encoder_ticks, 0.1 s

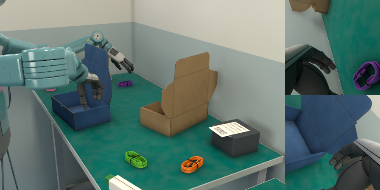R joints 118 52 -110 134 57 -45 54, 449 -95 941, 10 10 -99, 71 69 14, 56, tips 15 11 124, 21 82 125, 4 82 125. L joints 68 30 -7 49 -127 67 89, 726 430 891, 51 28 -81, -49 87 0, 62, tips 15 -8 125, 21 -85 126, 4 -85 125. Torso joints 229. Base. Camera 267 -1187 1374, 31 89 -35, 95 -33 0
3392,2637,794,3576,2692,1536,2666,56,15,11,124,21,82,125,4,82,125,2820,2388,1974,2600,609,2813,3065,62,15,-8,125,21,-85,126,4,-85,125,229,0,0,2048

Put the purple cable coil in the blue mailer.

3392,2637,794,3576,2692,1536,2666,56,15,11,124,21,83,125,4,82,125,2799,2378,1981,2553,638,2771,2997,62,15,-8,125,21,-85,126,4,-85,125,229,0,0,2048
